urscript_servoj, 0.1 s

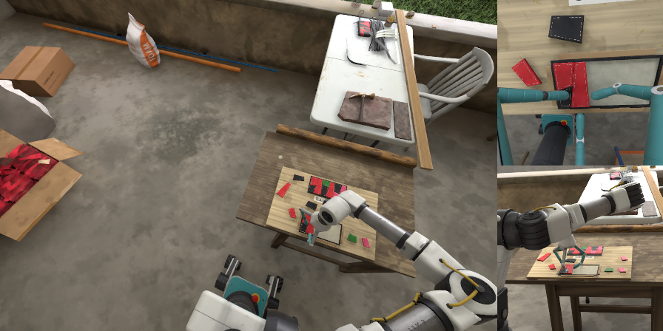R joints 108 50 -118 110 -89 68 -3, 464 -169 10, -5 3 -100, -48 -88 0, 44, tips 0 -29 167, 24 14 167, -24 14 167. Torso joints 222. Base. Camera 183 17 1024, 43 18 -89, 39 -92 -1
servoj([1.8862, 0.8691, -2.0583, 1.9267, -1.5493, 1.1900, -0.0479])
rq_move(191)
set_thumb([0.000, -0.029, 0.167])
set_index([0.024, 0.014, 0.167])
set_middle([-0.024, 0.014, 0.167])
set_torso([0.222])
set_base([0.000, 0.000, 0.0000])

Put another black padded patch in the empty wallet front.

servoj([1.8874, 0.8068, -2.0305, 1.8550, -1.5186, 1.2110, -0.1402])
rq_move(190)
set_middle([-0.025, 0.014, 0.167])
set_base([0.000, 0.000, 0.0003])
